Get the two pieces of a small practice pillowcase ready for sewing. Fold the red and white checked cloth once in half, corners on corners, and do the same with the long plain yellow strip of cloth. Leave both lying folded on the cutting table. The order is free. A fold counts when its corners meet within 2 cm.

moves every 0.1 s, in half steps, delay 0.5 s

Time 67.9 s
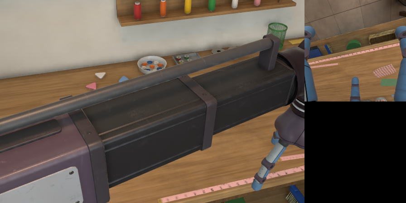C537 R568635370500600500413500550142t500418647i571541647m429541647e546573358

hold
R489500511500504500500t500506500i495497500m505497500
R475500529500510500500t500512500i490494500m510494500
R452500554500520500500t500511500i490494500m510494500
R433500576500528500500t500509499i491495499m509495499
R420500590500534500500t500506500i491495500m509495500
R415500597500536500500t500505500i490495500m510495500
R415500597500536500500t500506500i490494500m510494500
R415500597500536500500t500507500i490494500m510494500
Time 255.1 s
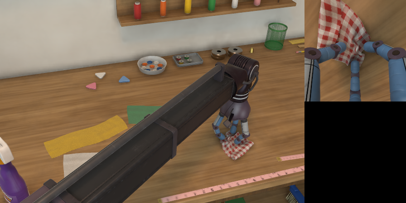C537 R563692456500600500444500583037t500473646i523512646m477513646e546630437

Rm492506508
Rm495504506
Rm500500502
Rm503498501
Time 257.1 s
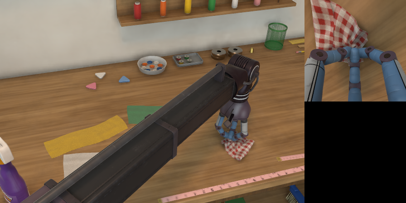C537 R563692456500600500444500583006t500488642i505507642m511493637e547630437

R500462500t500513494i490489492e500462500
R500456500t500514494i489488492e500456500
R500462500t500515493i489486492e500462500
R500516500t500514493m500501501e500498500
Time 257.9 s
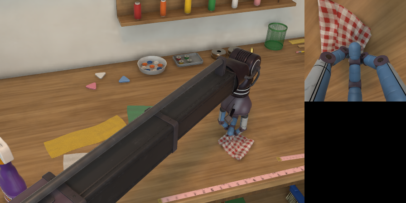C537 R563686456500600500444500583009t500496643i491504637m520488631e547625437

hold
Rm485508510
Rt500501499
Rt500504498i498493498m488505508
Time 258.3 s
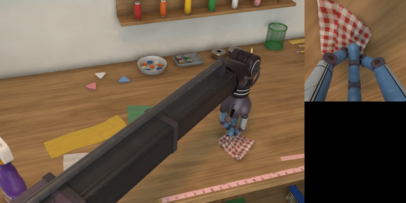C537 R563688456500600500444500583004t500494646i494505643m513491635e547627437

Rt500506497i496493496m489504507
hold
Rt500504498i497494497m488505508
Rt500496499i504499499m481509510
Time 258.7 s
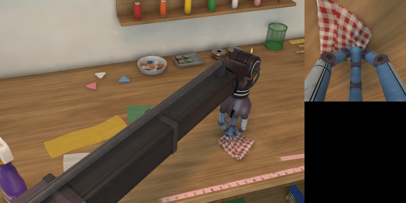C537 R563688456500600500444500583002t500492648i503507647m511496637e547627437

Rt500483500i517506500m470515510
Rt500479500i524510500m467517510
Rt500482499i520508499m470518506
Ri512505499m483510501
Ri506501500
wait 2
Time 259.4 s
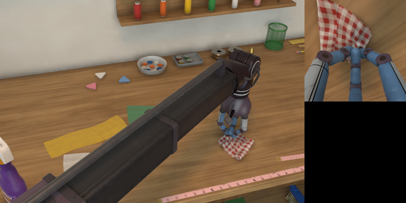C537 R563688456500600500444500583004t500485647i508510647m502499641e547627437

hold
R500498500
R500488500e500488500
R500472500e500474500
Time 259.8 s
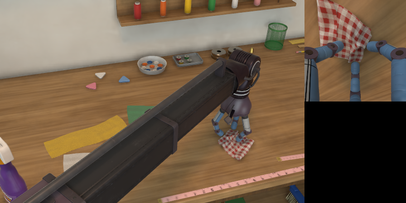C537 R563688456500600500444500583048t500468646i527516646m473516646e547627437

R500460500e500460500
R500458500e500460500
R500472500e500472500
hold
R500498500
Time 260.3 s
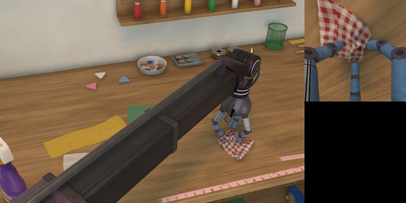C537 R563687456500600500444500583050t500467646i529516647m471517646e547626437

hold
hold
R502500496500492500500t500495500i504503500m496502500
R503500490500482500500
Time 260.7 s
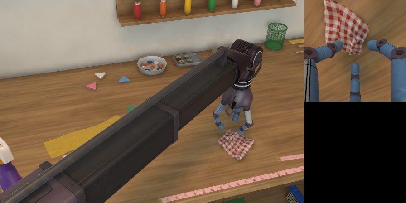C537 R563680456500600500444500583050t500467646i529516647m471517646e547619437

R504500481500468500500t500496500
R505500475500460500500
R505500473500454500500
R507500473500454500500
R507500473500454500500
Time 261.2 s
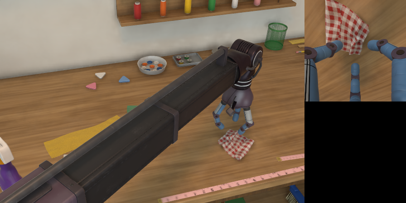C537 R563680456500600500441500581054t500465646i530517647m470518646e547619437

R507500473500456500500
R505500477500462500500
R502500484500470498500
R501500490
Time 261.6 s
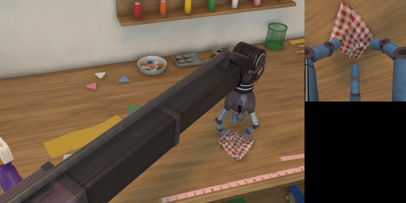C537 R564680452500600500422500563059t500462646i532519647m468519646e547619433

hold
hold
hold
R497500508500508500500t500502500i498498500m502499500
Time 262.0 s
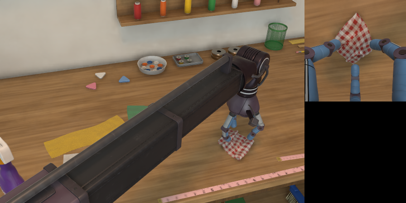C537 R565680447500600500408499540059t500462646i532519647m468519646e548619429

R494500517500516500500t500508500i496497500m504498500
R491500525500528500500t500505500i496497500
R490500531500536500500t500505500i495498500m504498500
R488500536500542502500t500504500i495498500m504498500
R488500536500542502500i496498500m504498500
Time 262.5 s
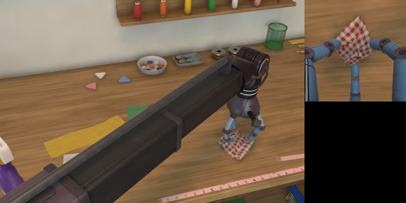C537 R565680446500600500407500536059t500462646i532519647m468519646e548619427

R490500531500534500500t500502499i496498499m503498499
R491500523500526500500t500510497i488493495m512493496
R493500513500514500500t500501500i498499500m502499500
Rt500505499i493496498m507496498
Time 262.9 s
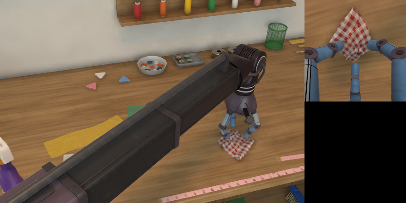C537 R563680450501600500413500550049t500468646i528516647m471517646e546619431

Rt500495502i506503502m495503502
hold
Ri506503502
Rm498501501
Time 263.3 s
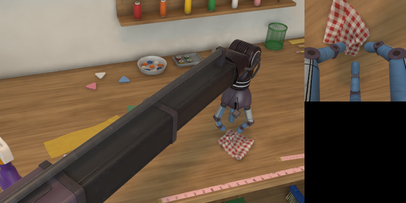C537 R561680456500600500427500568035t500474645i521512645m478513645e545619437

R500510500e500510500
R500528500e500528500
R500546502e500544502
R500554502e500552502
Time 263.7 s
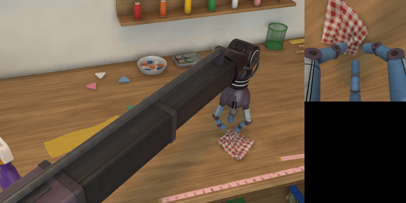C537 R561680457500600500429500570036t500474646i522512646m478513646e545619437

R500550500e500550500
R500538500e500538500
hold
hold
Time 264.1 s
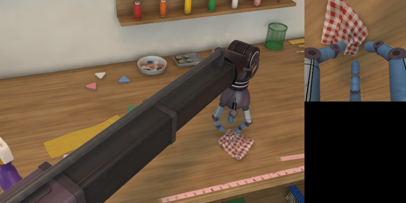C537 R561682457500600500429500570040t500472647i524514647m476514647e545621437

R502504502
hold
hold
Rt500502501i498499501m502499501
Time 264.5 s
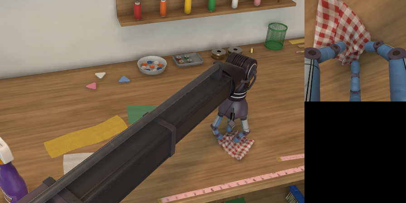C537 R561691457500600500429500570040t500472647i524514647m476514647e545630438

Rt500504501i497498501m503498501
Rt500504500m504498500
Rt500505500i496498500m504498500
Rt500505500i496498500m504498500
Rt500504500
Rt500504501i497498501m503498501
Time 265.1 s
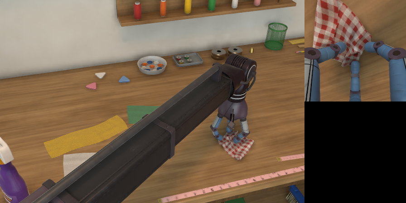C537 R561692457500600500429500570039t500473646i523514646m476514646e545630438

Rt500503501
Rt500503501i497498501m503498501
Rt500504501i497498501m503498501
Rt500504501i497498501m503498501
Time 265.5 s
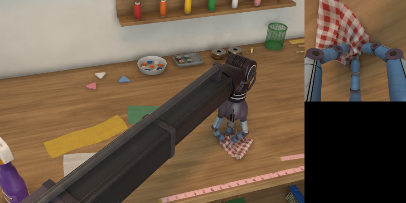C537 R561692456500600500429500570027t500479646i518511646m481511646e545631438

Rt500504501i497498501m503498501
Rt500504500i497498500m503498500
Rt500504500i497498500m504498500
Rt500504501i497498501
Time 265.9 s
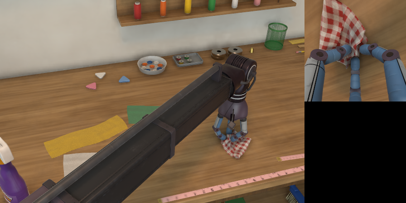C537 R561692456500600500429500570018t500484646i515509646m485509646e545630438

Rt500498501i497498501m503499501
R500504502t500501500i499499500m501500500
Rt500513493i484491490m516491490
Rt500524485i472484477m528484477
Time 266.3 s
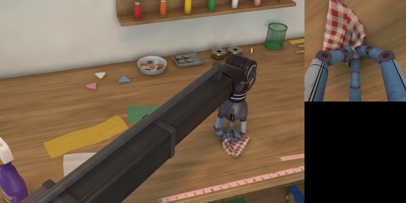C537 R561692456500600500429500570006t500490646i510506646m489506646e545630438

Rt500530478i465480466m535480467
Ri466480467
Rm534480468
hold
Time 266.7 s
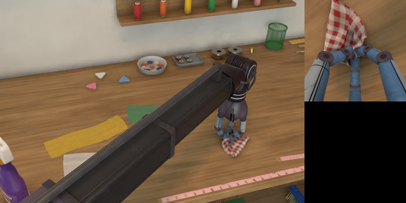C537 R561692456500600500429500570003t500492646i508504646m491505646e545630438

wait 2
R502502500505500505500
R504502498511500511500
R505500493518500518500
R509496489523500523500
R510490485525500527500
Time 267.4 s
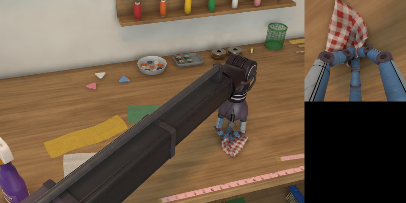C537 R561692456500600500429500570000t500493646i507505645m493505645e545631437

R510482483526500529500
R508476483528500529500
R508472485527500527500
R510470485527500527500
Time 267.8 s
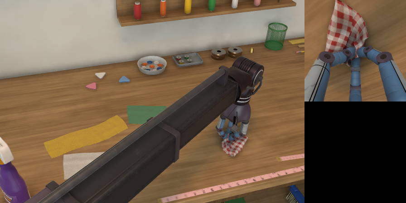C537 R561692456493599508429490570000t500494645i507505646m492505645e548631434

R508464485525500527500
R508460485526500529500
R508456485526500529500
R509454487525500527500
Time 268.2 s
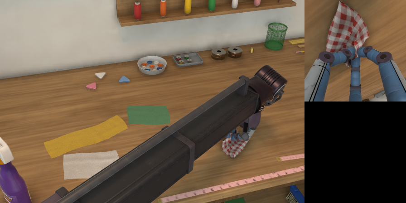C537 R563688453476594524433465566000t500493646i507505646m492505645e558631423

R508450485525500527500
R508446485525500527500
R508444485525500527500
R507450489523500523500
